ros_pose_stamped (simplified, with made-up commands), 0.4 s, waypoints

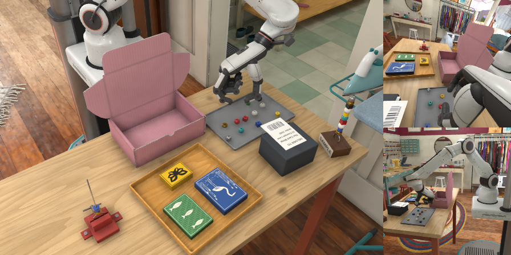R 564 202 78, 31 -19 -93, -50 -87 1, 19, tips 24 38 154, 24 95 156, 9 62 105, -14 57 94, -30 55 85. Base. Camera 1176 -416 782, -59 43 -68, 58 81 0
pose: {position: {x: 0.5644, y: 0.2015, z: 0.0785}, orientation: {x: 0.950, y: -0.253, z: 0.177, w: 0.051}}
gripper: {position: 0.0191}
thumb: {thumb_x: 0.0235, thumb_y: 0.0380, thumb_z: 0.1541}
index: {index_x: 0.0241, index_y: 0.0951, index_z: 0.1564}
middle: {middle_x: 0.0092, middle_y: 0.0618, middle_z: 0.1054}
ring: {ring_x: -0.0140, ring_y: 0.0573, ring_z: 0.0937}
little: {little_x: -0.0303, little_y: 0.0552, little_z: 0.0845}
base: {forward: 0.0000, left: 0.0000, turn_left: 0.000}

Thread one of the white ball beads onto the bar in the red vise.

pose: {position: {x: 0.5663, y: 0.2718, z: 0.0315}, orientation: {x: 0.950, y: -0.253, z: 0.174, w: 0.049}}
gripper: {position: 0.0190}
thumb: {thumb_x: 0.0236, thumb_y: 0.0382, thumb_z: 0.1542}
index: {index_x: 0.0240, index_y: 0.0950, index_z: 0.1563}
middle: {middle_x: 0.0092, middle_y: 0.0617, middle_z: 0.1050}
ring: {ring_x: -0.0141, ring_y: 0.0580, ring_z: 0.0928}
little: {little_x: -0.0303, little_y: 0.0556, little_z: 0.0843}
base: {forward: -0.0001, left: 0.0000, turn_left: 0.000}
